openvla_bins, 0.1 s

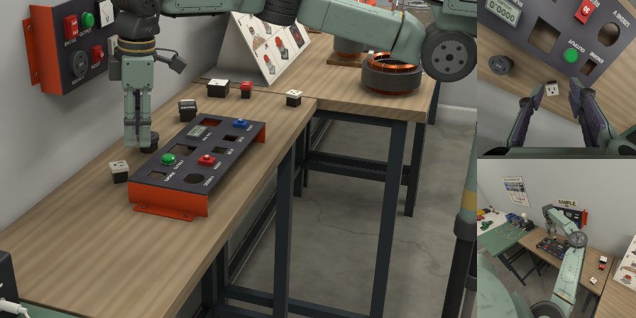R -184 -50 1164, -7 90 43, 21 43 -88, 45. Camera 578, 0 -89 -45

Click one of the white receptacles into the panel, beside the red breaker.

124 134 132 128 120 125 96
